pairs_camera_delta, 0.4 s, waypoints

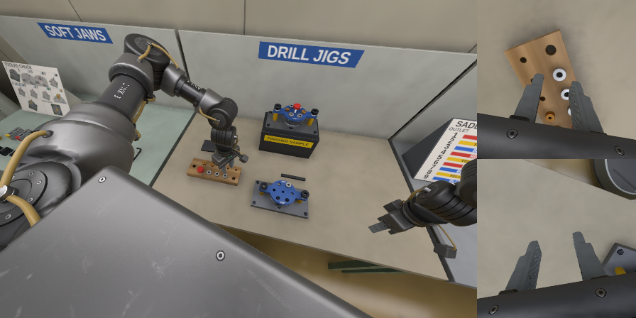R 457 216 512, 1 59 81, -95 26 -19, 40. L -48 40 711, 1 59 81, -72 56 -41, 32. Base. Head 28 54. Camera 713, 0 -59 -81

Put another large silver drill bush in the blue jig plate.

R: position x=+1 y=+1 z=+1 | L: position x=-17 y=+21 z=+38 rotation rx=+0.0 ry=-0.5 rz=-0.1 | base forward=+0 left=+0 turn_left=+0.0
